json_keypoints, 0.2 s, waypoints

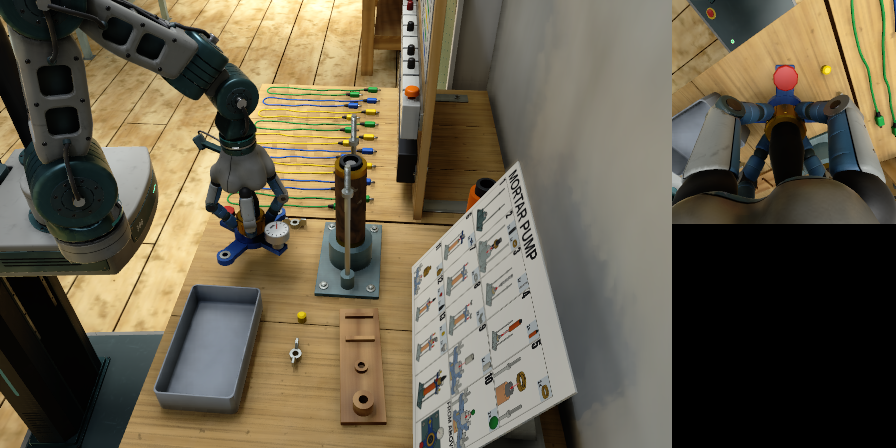R 382 -13 113, 0 0 -100, 99 17 0, 45, tips 0 -30 156, 33 0 157, 0 33 158, -31 0 157. Base. Camera 542 -793 794, 0 74 -67, 100 -1 -1
{"arm": {"points": [382.3, -12.5, 232.5, 350.3, -18.5, 112.6, 413.9, -7.4, 112.5], "thumb": [0.0, -30.3, 156.3], "index": [32.8, 0.0, 157.1], "middle": [0.0, 33.3, 157.6], "ring": [-30.7, 0.0, 156.6]}, "base": [0.0, 0.0, 0.000]}

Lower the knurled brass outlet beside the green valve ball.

{"arm": {"points": [377.1, -16.1, 197.5, 352.2, -20.3, 77.4, 402.3, -12.1, 77.5], "thumb": [0.0, -2.2, 141.3], "index": [-14.1, 3.0, 126.1], "middle": [2.0, -15.7, 124.7], "ring": [12.3, 2.0, 128.6]}, "base": [0.2, 0.0, 0.001]}
